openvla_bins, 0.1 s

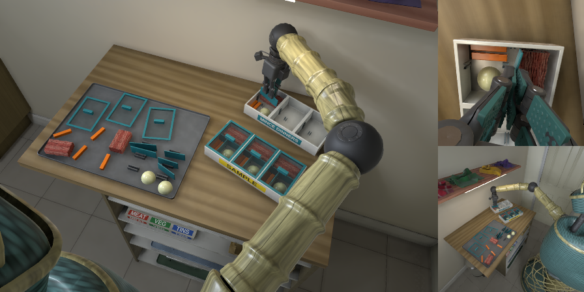R 187 -202 1217, -6 58 81, 78 -48 40, 2. Base. Camera 954, 5 -58 -82

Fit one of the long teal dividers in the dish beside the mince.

128 130 131 131 120 117 0 128 128 128
